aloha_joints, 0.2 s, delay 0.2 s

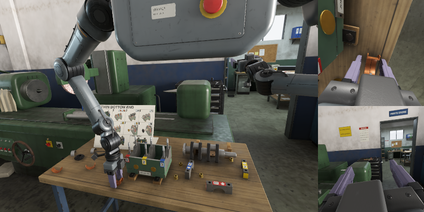R joints 2 45 -42 127 43 -15 15, 526 -207 1340, 97 14 21, 12 -99 11, 94. L joints 32 60 -119 96 -8 -31 20, 115 361 819, -1 0 -100, -100 -2 1, 48. Torso joints 679. Base. Camera -451 -59 1370, 91 30 -28, 30 -95 -5
[0.567, 1.046, -2.080, 1.684, -0.139, -0.546, 0.344, 0.51, 0.036, 0.787, -0.725, 2.216, 0.755, -0.254, 0.256, 1.00, 0.679, 0.000, 0.000, 0.000]

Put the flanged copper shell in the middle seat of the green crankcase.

[0.563, 1.040, -2.079, 1.675, -0.137, -0.543, 0.344, 0.09, 0.036, 0.787, -0.725, 2.216, 0.755, -0.254, 0.257, 1.00, 0.679, 0.000, 0.000, 0.000]
